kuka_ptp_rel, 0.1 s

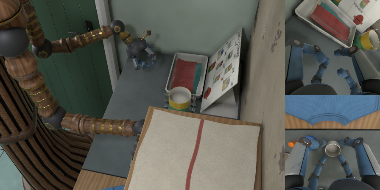R joints 81 -4 -48 106 -3 -104 -139, 458 -460 846, 0 0 -100, -27 96 0, 64, tips 0 -42 179, 42 0 179, 0 42 178, -42 0 179. L joints -30 -5 27 106 27 -68 138, 651 114 906, 52 -42 -74, 53 -52 67, 27, tips 0 20 172, 34 0 132, 0 -27 179, -34 0 132. Torso joints 541. Base. Camera 323 -1169 2155, 13 65 -75, 96 -27 -6

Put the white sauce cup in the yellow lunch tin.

R: GRIP(43.9)
R: SET_thumb({thumb_x 0.0, thumb_y 2.5, thumb_z 0.0})
R: SET_index({index_x -2.0, index_y 0.0, index_z 0.1})
R: SET_middle({middle_x 0.0, middle_y -1.5, middle_z -0.5})
R: SET_ring({ring_x 1.8, ring_y 0.0, ring_z 0.1})
L: GRIP(28.0)
L: SET_thumb({thumb_x 0.0, thumb_y -1.2, thumb_z -1.4})
